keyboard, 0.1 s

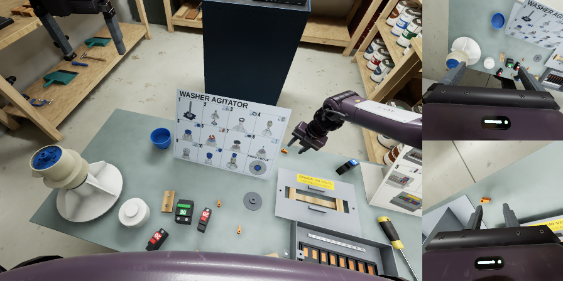R 352 678 448, -16 98 11, 79 19 -58, 42. L -254 223 406, 0 100 0, 100 0 -5, 110. Base. Camera 1465, 0 81 58, 100 0 0

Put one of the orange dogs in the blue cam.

R> a8 f5 w4
